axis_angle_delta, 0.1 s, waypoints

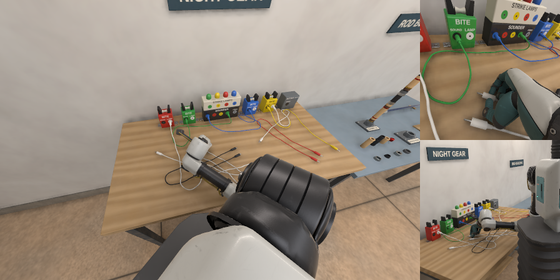R 401 -405 -5, 39 6 -92, 15 -99 -1, 1, tips 18 34 105, 19 57 107, 7 43 73, -10 40 65, -21 39 58. Base. Head -51 49. Camera 48 -65 627, 40 -51 -76, -78 -62 1

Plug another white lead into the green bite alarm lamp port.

position: 0.0 0.0 0.0; gripper: 0.0; thumb: 0.1 0.6 -0.3; index: 0.1 -0.6 -0.3; middle: 0.0 0.0 -0.2; ring: 0.0 0.0 -0.3; little: 0.1 0.0 -0.3
base: 0.0 -0.1 0.0
head: 0.3 0.1
